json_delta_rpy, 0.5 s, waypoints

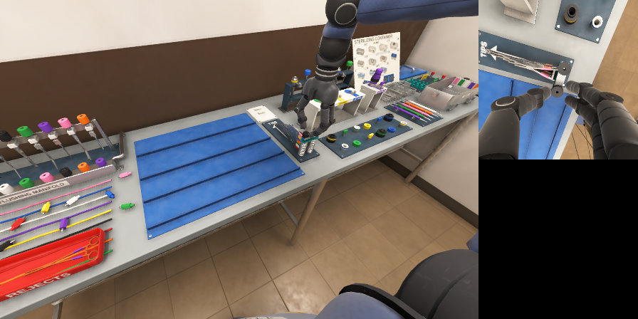R 630 -410 137, 0 0 -100, -91 -42 0, 26, tips 0 -25 176, 15 23 178, -15 24 179. Base. Head -14 44. Camera 134 -27 537, 69 -17 -70, -24 -97 0

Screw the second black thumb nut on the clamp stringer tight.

{"arm": {"position": {"x": -0.8, "y": 6.6, "z": -15.6}, "rotation": {"roll": 0.1, "pitch": 0.1, "yaw": 2.4}, "thumb": {"thumb_x": 0.0, "thumb_y": 0.1, "thumb_z": 0.1}, "index": {"index_x": 0.0, "index_y": 0.5, "index_z": -0.3}, "middle": {"middle_x": 0.0, "middle_y": 0.7, "middle_z": 0.0}}, "base": {"forward": -0.1, "left": 0.0, "turn_left": 0.0}, "head": {"pan": 0.1, "tilt": 0.0}}
